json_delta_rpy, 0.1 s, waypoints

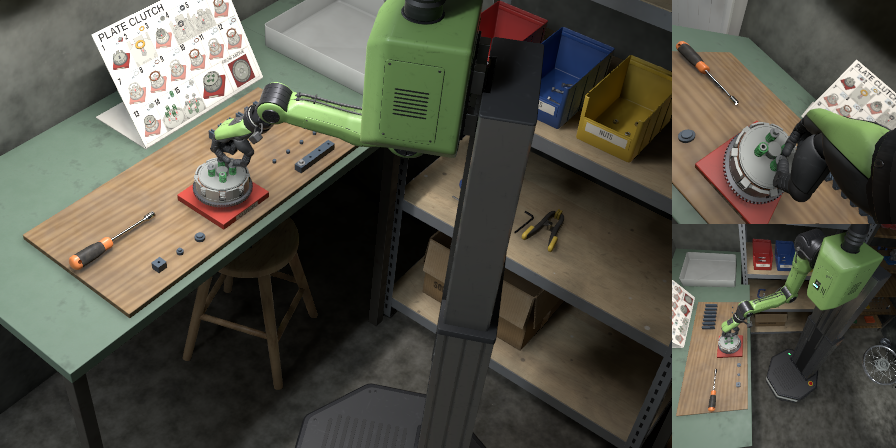R 459 -233 964, 0 0 -100, 97 -23 0, 1, tips 18 34 106, 19 56 108, 7 45 70, -10 41 63. Base. Camera -66 1304 2317, 13 -71 -69, -98 -21 4

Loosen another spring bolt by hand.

{"arm": {"position": {"x": -0.7, "y": -0.8, "z": -1.2}, "rotation": {"roll": 0.0, "pitch": -0.7, "yaw": 0.0}, "grip": 0.00, "thumb": {"thumb_x": -1.9, "thumb_y": 6.9, "thumb_z": -3.2}, "index": {"index_x": 1.0, "index_y": -6.1, "index_z": -2.7}, "middle": {"middle_x": -0.1, "middle_y": 0.1, "middle_z": -0.6}, "ring": {"ring_x": 0.0, "ring_y": 0.0, "ring_z": -0.3}}}
